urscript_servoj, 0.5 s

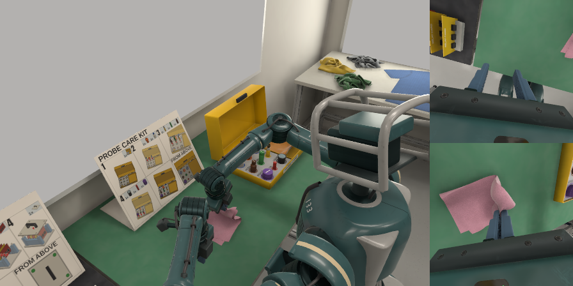R joints 100 3 -106 85 94 -99 73, 443 -33 883, 5 -41 -91, 10 -90 42, 3. L joints 119 72 -103 132 106 -95 64, 323 271 972, 1 0 -100, 9 -100 0, 49. Torso joints 322. Base. Camera -57 705 1753, 49 -67 -56, -81 -59 0
servoj([1.7441, 0.0611, -1.8582, 1.4906, 1.6387, -1.7234, 1.2758]) # right
rq_move(249) # right
servoj([2.0811, 1.2587, -1.8025, 2.3006, 1.8435, -1.6535, 1.1219]) # left
rq_move(142) # left
set_torso([0.322])
set_base([0.000, 0.000, 0.0000])

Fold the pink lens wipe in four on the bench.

servoj([1.6974, -0.1508, -1.9499, 1.2926, 1.6333, -1.7772, 1.2847]) # right
rq_move(255) # right
servoj([2.0818, 1.2581, -1.8019, 2.3002, 1.8448, -1.6537, 1.1223]) # left
